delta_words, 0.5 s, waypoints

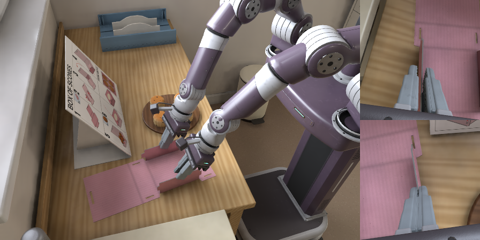R -48 748 639, -40 90 -18, -40 1 92, 1. L 6 721 505, -51 85 -13, -28 -2 96, 12. Base. Camera 803, 0 70 71, 100 -1 0

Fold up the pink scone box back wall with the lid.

R right 11 up 13 away 5 tipnear 4 tipleft 10 close 1 L left 51 up 11 near 66 cw 17 tipleft 7 close 11 B500500500
